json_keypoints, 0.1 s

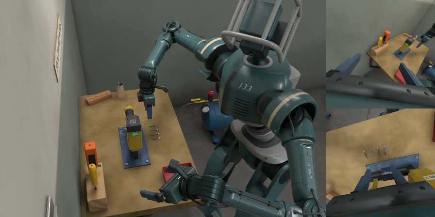R 308 -351 150, 0 0 -100, 26 97 0, 55. L 517 188 337, 35 -80 -50, -92 -40 1, 110. Base. Camera 808 826 1147, -35 -71 -61, -89 45 -1
{"right": {"points": [308.7, -350.7, 270.1, 298.5, -386.9, 150.2, 318.1, -315.0, 150.0]}, "left": {"points": [475.6, 283.2, 396.2, 457.5, 161.5, 337.1, 576.6, 213.7, 336.3]}, "base": [0.0, 0.0, 0.000]}

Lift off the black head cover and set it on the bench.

{"right": {"points": [331.3, -331.5, 310.6, 316.5, -384.7, 190.7, 345.3, -278.5, 190.5]}, "left": {"points": [475.3, 283.4, 396.3, 457.3, 161.7, 337.2, 576.4, 213.9, 336.4]}, "base": [-0.1, 0.0, 0.000]}
